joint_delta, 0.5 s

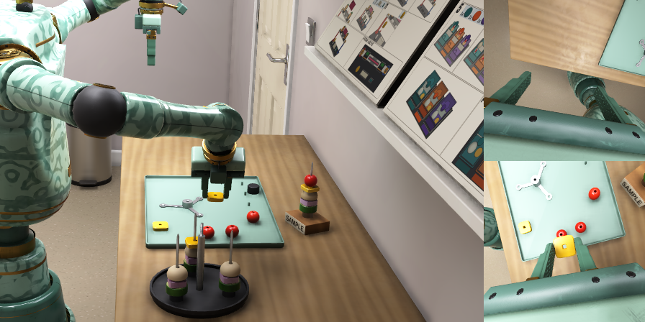R joints 103 58 -110 100 -85 67 -73, 482 -232 132, 3 46 -89, 100 -5 1, 35. L joints 108 75 -75 124 163 -142 107, 348 342 303, 0 0 -100, 0 -100 0, 110. Torso joints 355. Base. Camera 312 -1795 771, 13 93 -34, 99 -12 5

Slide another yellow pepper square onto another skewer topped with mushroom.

R561575470359528690177490 L500500500500500499501500 B500500500
